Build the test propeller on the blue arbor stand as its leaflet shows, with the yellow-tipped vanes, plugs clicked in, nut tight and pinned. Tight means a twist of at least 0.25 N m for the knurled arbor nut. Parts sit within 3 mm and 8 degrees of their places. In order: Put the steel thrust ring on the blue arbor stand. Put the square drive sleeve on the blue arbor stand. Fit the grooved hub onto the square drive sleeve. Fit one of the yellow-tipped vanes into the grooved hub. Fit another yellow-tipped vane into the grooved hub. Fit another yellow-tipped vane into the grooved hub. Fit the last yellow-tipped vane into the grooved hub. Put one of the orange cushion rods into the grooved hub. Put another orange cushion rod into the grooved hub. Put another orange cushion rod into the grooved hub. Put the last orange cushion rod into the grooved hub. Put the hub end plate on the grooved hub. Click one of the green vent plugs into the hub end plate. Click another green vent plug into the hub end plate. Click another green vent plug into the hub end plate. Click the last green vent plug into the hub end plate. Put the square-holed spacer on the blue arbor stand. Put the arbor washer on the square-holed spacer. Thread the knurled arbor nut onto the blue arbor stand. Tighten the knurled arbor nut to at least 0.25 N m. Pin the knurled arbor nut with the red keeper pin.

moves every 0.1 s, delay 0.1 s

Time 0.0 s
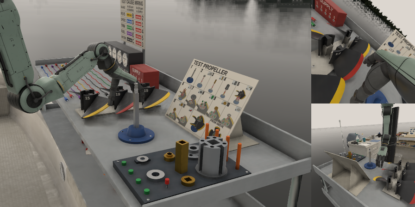C519 R470623610500600500586500552115t519487648i527625649m505626650r484626645e394593528

hold
Rm500498500
Ri497500500m500477498r500488501
Ri495500500m501448482r500451492
Ri493500499m502435455r502430465
Rm502453450r503440438
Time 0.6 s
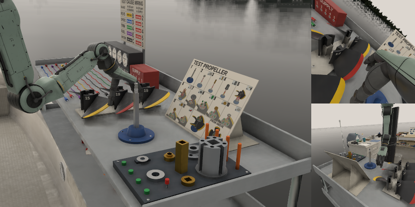C519 R470623610500600500586500552099t519487648i524624649m506586640r483592643e394593528

Rm502480464r504472445
hold
Rm500498492r500500491
Ri500501500m500500494r500500497
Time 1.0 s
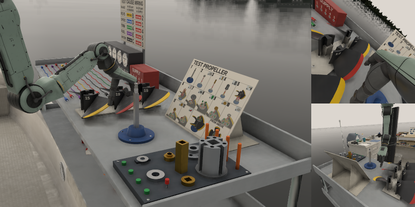C519 R470623610500600500586500552081t520487647i520621650m508553595r487549582e394593528

R499500496t500503501i500497500m500500496
R497500490500502501500t500507501i500494500
R494499479499504503500t500510501i500491500
R490498467499506504500t500511500i500490500
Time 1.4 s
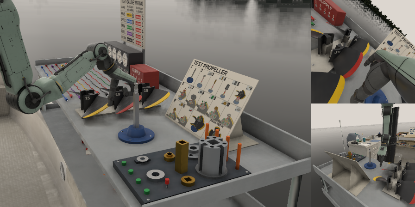C519 R469623607499600500587501550073t520492649i520616650m508553590r487549580e393594527

R487499458499508505500t500510500i500490500
R485499452498509506500t500510500i500490500
R485498450497509506500t500511500i500495500
R485498450497509506500t500505500i500496500
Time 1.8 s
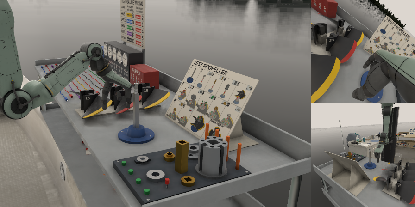C519 R463622588491600499592509539054t520505649i520603650m508553590r487549580e386595518

R485499449498509506500t500504500
R485499449498509507500t500502500i500496500m500500499
R488498448497509506500t500510500i500489500m500500497r500500497
R492499447498509505500t500501500i499500500m500499500r499500500
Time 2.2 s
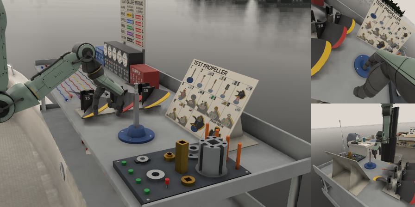C519 R456621565482598499595518526046t520511649i520599650m508553589r487549580e375595510

R500500448499510503500m500500501r500500501
R509499451500510501500
R516499454500509499500
R523500457501509497500i500501500
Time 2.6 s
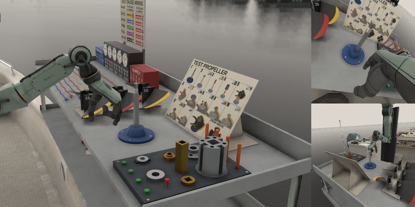C519 R457621543479598503597521512046t520512649i519600650m508553590r487549580e366594509

R528500458501509496500
R531500457501509496500
R532500457502509495500
R533500457502509495500
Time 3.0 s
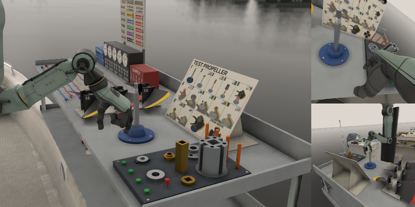C519 R469621525484598509599516500046t520511649i519600650m508553590r487549580e369594514

R533500456502509495500
R533500456502510494500
R533500457502510494500
R533500457502509494500
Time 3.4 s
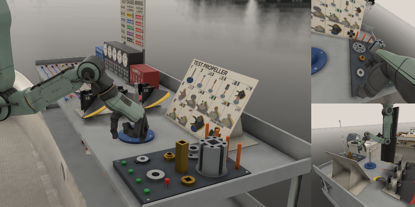C519 R484621507493599515599509486046t520511649i519600650m508553590r487549580e378595515

R533500456502509495500
R533500456502510495500
R531504459502509495500
R524514469502507496500
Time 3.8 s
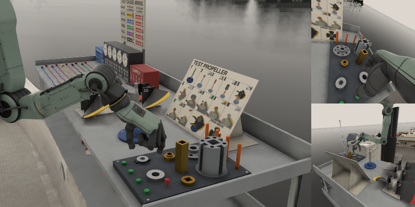C519 R498621488502598520596503473046t520511649i519600650m508553590r487549580e390595511

R515522480501505497500
R507520491
R502514497499501498500
R500507500
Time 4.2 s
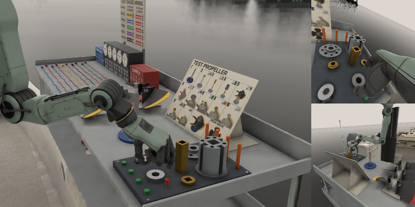C519 R504629481506597522595501468046t520511649i519600650m508553590r487549580e395594508

R500503500
hold
hold
hold
R500506500
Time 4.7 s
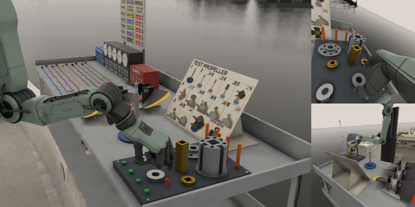C519 R504630481507597522595500468046t520511649i519600650m508553590r487549580e394594509

R501513500
R501515500
R500514500
R500511500
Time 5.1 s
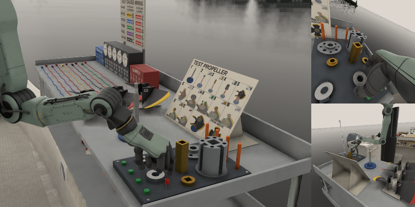C519 R504635481507597522595500468046t520511649i519600650m508553590r487549580e393594509

R500508500
R500504500
hold
hold
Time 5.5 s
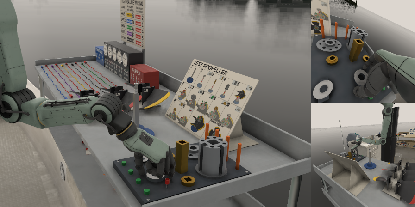C519 R504638481507597522595500468046t520511649i519600650m508553590r487549580e393594509

Rt499500500
hold
Rt499501500
hold
Ri501500500
Rt499502500i500499500
Rt499505500i500495500
hold
Rt500505500i500495500
Rt500505500i500495500
Ri500495500
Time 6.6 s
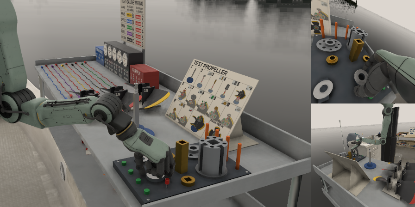C519 R504638481507597522595500468040t520515649i519595650m508553590r487549580e393594509

Rt499505500i500495500
Rt499505500i500495500
Ri500495500
Rt500505500i500494500
Rt500505500i500499500
Rt500505500i500501500
Rt500503499i500496499
Rt500507499i501490499m500500497r500500498
Rt500511499i501485498m500499496r500500496
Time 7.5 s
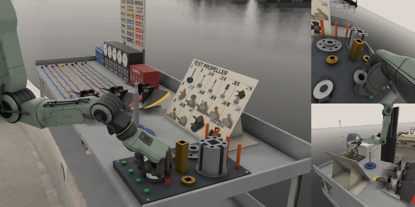C519 R504638481507597522595500468034t520519649i519590650m508553590r487549580e393594509

Rt501513499i502486498
Rt501515498i502486497m500500496r500500496
R499496501m500500496r500500497
R500488501t500514498m500500496r500500497
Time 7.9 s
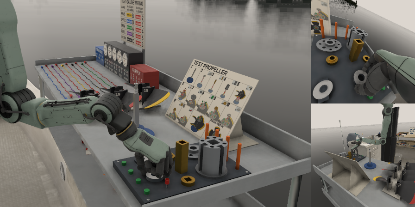C519 R504638481507597522595500468032t520519649i520587650m508552585r487549576e393594509

R500475503m500500496r500500497
R498466508500499500500
R495465521500496500500m500500496r500501497
R493468535500494500500
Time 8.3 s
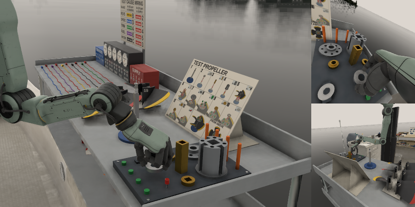C519 R504629482507597521595500468032t519519649i520587650m508552580r487549572e393594509

R492472543500493501500t501514498m500501497r500501497
R491474545500492501500
R490475546501491500500m500502498r499501498
R490474546501492500500
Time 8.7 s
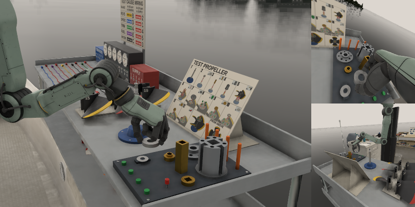C519 R500616499505598521598500478032t519519649i520587650m508553577r487550569e391595512

R491474545501492501500
R491474546501492501500
R491474546501491500500
R491474546501491500500
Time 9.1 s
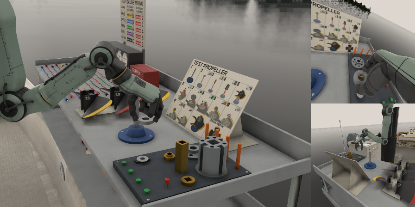C519 R496605519502598521599500489033t519519649i520587650m508554575r486551568e391595513

R490475546501492501500
R490474546501492501500
R491474546501492500500
R491474546501492500500
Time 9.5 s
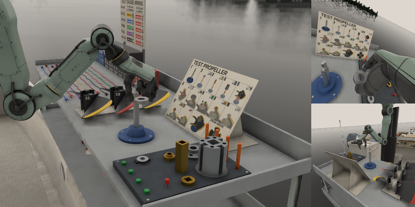C519 R491594539500598521600500501033t519519649i520587650m508554575r486551568e396594516

R491474546501491501500
R491476545501491501500
R492486541501493501500
R493497534501494500500
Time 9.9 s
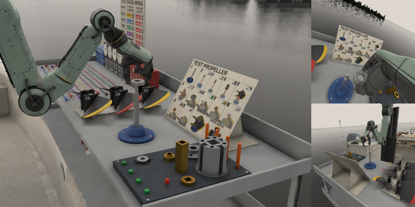C519 R487583559497598521599500514033t519519649i520587650m508554575r486551568e405592521

R496505520501496500500
R498509506
R500507499
R501503499
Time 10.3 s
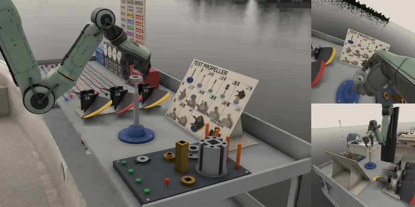C519 R485585569496598521598500519033t519519649i520587650m508554575r486551568e404592524

hold
hold
Rt502514498i501487498r500501500
hold
